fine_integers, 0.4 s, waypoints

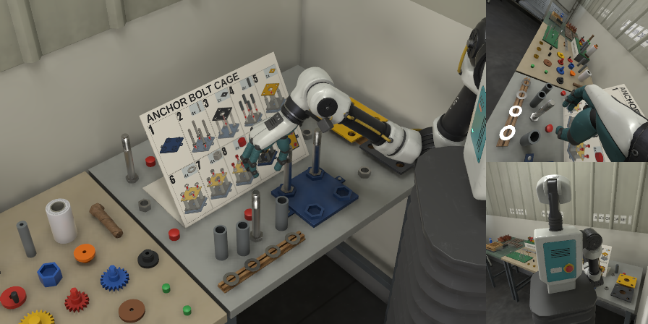R 450 -220 190, 8 3 -100, 91 41 9, 41, tips 15 19 124, 24 75 126, 6 75 125, -10 40 66, -21 39 60. Base. Camera 386 951 1237, 7 -75 -66, -100 -8 -2
45011,-22000,19033,16831,25906,1083,4078,1539,1881,12418,2351,7455,12551,601,7463,12521,-1025,4037,6604,-2119,3917,5967,0,0,0

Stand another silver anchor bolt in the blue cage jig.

46906,-18059,17533,13869,27752,1193,4094,1510,1846,12440,2362,7511,12511,554,7469,12555,-1030,4040,6610,-2158,3944,5966,-5,-9,3
